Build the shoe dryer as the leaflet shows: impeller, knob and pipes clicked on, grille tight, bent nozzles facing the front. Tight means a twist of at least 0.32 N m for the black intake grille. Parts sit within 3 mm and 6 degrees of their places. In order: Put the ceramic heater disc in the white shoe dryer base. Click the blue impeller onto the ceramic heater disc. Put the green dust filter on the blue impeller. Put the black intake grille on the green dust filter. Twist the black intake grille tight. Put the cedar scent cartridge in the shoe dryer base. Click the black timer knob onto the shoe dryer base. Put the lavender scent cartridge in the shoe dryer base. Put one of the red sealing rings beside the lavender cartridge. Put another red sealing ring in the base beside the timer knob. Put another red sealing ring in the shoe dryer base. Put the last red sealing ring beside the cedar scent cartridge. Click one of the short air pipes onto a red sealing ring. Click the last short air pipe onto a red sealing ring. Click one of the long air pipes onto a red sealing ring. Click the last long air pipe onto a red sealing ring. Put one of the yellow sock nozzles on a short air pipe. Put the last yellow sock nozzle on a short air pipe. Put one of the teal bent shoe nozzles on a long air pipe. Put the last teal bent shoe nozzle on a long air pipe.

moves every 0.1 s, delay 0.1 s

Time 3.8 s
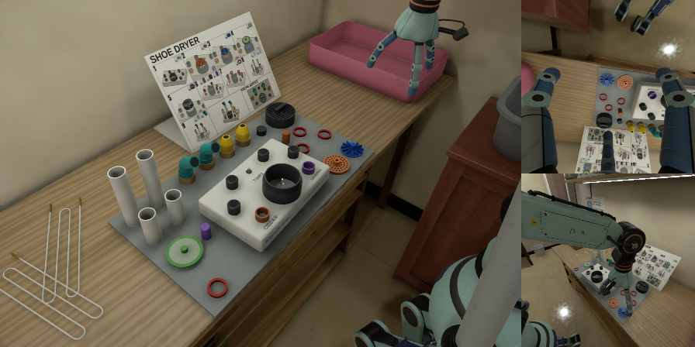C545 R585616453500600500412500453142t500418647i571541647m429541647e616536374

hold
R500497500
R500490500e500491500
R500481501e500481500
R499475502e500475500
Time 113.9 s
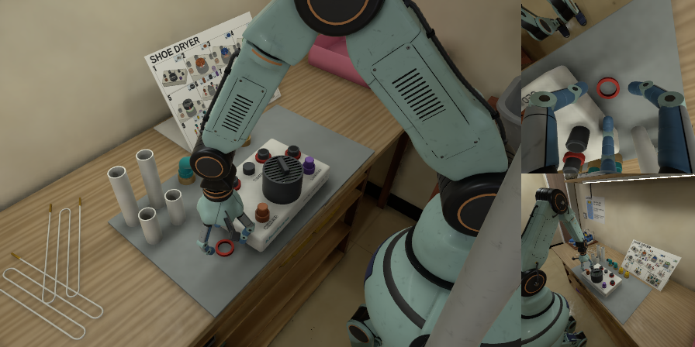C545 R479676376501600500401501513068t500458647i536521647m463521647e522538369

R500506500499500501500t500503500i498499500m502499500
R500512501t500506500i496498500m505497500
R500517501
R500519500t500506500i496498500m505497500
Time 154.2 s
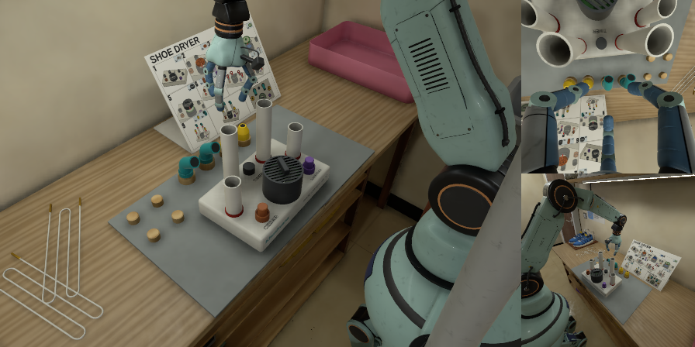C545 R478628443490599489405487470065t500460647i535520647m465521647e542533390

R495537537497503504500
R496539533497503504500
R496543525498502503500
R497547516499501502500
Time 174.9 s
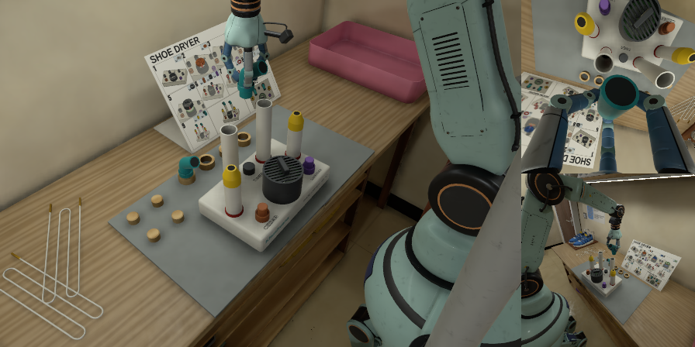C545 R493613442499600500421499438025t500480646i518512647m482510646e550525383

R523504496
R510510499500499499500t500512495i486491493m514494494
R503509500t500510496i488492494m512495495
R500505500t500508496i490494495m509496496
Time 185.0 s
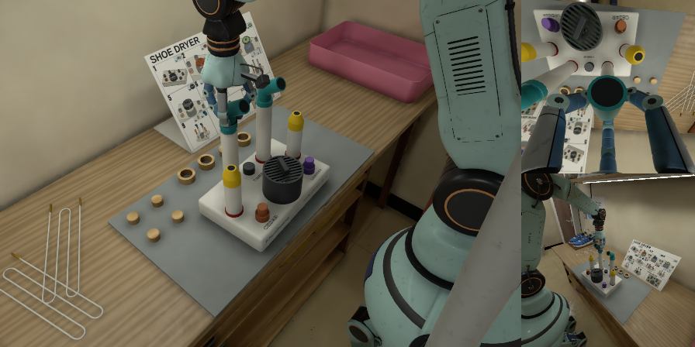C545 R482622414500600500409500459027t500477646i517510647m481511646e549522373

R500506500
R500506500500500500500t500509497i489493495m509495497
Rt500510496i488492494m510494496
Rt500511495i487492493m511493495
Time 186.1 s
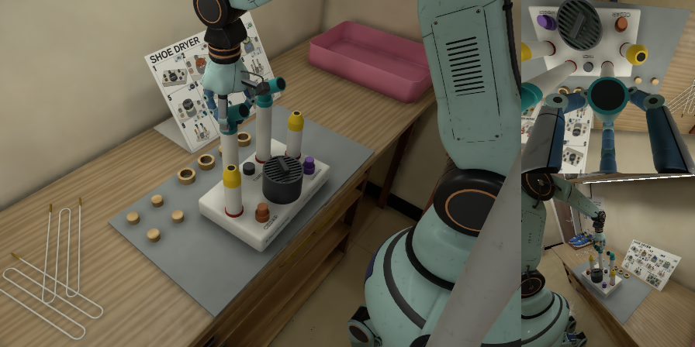C545 R482624414499600501409499459028t500476646i519510646m482511643e549522373

R501486500t500470500i529517499m467519502
R500470500t500476500i524514500m474515501
R500458499i514508500m486508500
R501459499t500497500
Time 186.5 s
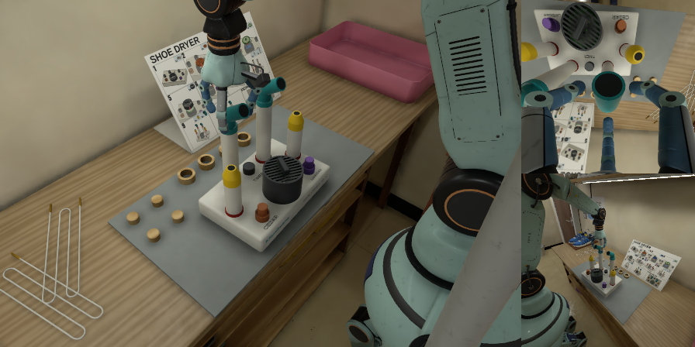C545 R482617414499600500409499459083t500450646i542524646m457525646e551521372

R505467498m501499500
R518477495
R532485490
R544492486
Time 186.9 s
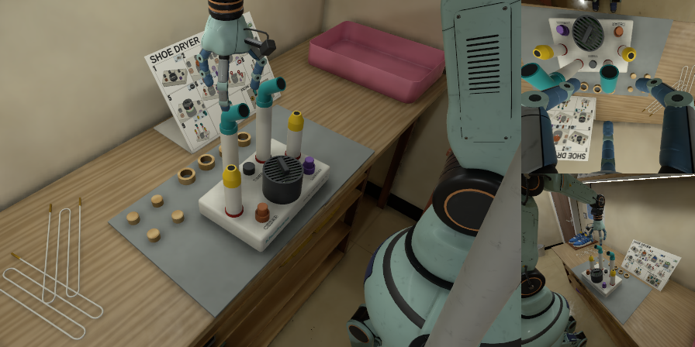C545 R485603413499600500409499459090t500447646i546526647m454527646e558518368

R550497485500501499500
R552500485
R553502484499501499500
R551503484
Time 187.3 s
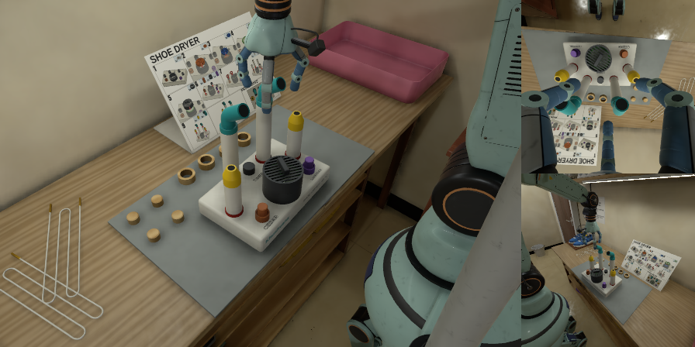C545 R506601407499600501408499460090t500447646i546526647m454526646e575513358

R546504486
R535504490500501499500
R522502494
R510501497
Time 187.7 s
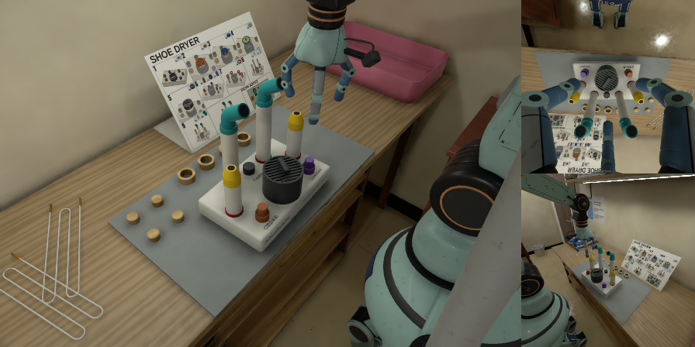C545 R526602401499600500408499461090t500447646i546526647m454526646e588513346

hold
hold
hold
hold
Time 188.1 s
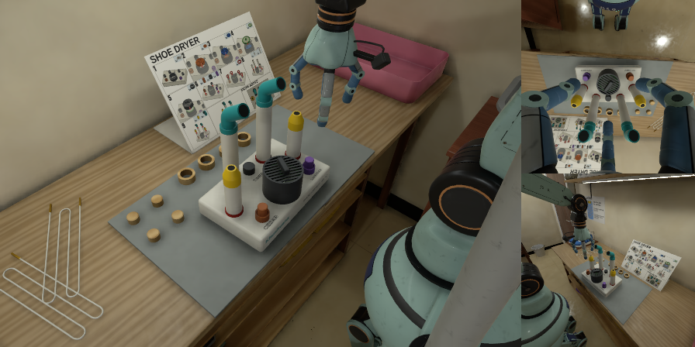C545 R528602400500600500408500461090t500447646i546526647m454526646e590513344

hold
hold
hold
hold
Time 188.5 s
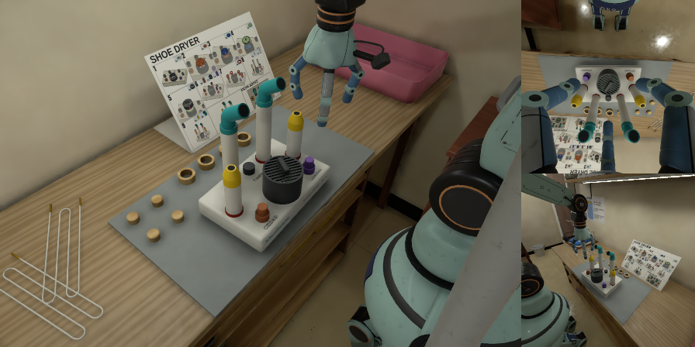C545 R528602400500600500408500461090t500447646i546526647m454526646e590513344

hold
hold
hold
hold
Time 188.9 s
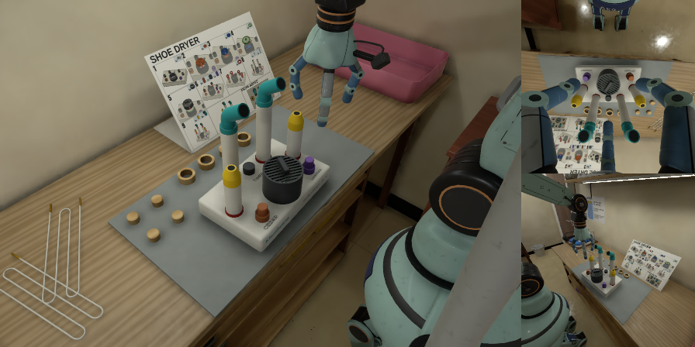C545 R528602400500600500408500461090t500447646i546526647m454526646e590513344

done
